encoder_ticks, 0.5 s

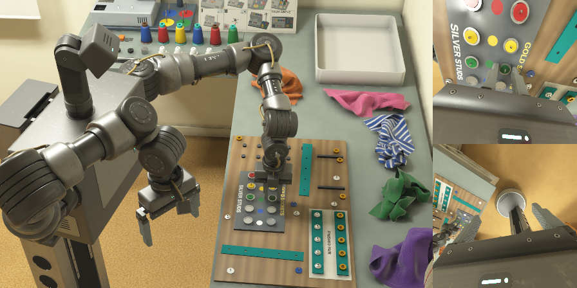R joints 153 31 -112 122 -73 52 -151, 372 -212 456, 0 0 -100, -50 -86 0, 110. L joints 89 47 -113 113 -68 -10 78, 444 328 38, 0 0 -100, 97 24 0, 28. Torso joints 747. Base. Camera 790 -994 1452, -28 70 -66, 94 35 -3
3793,2401,779,3439,1223,2639,332,110,3057,2587,760,3330,1275,1936,2932,28,747,0,0,2048

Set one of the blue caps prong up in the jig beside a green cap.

3792,2400,779,3438,1223,2638,332,110,3097,2564,779,3234,1248,2011,2869,25,747,0,0,2048
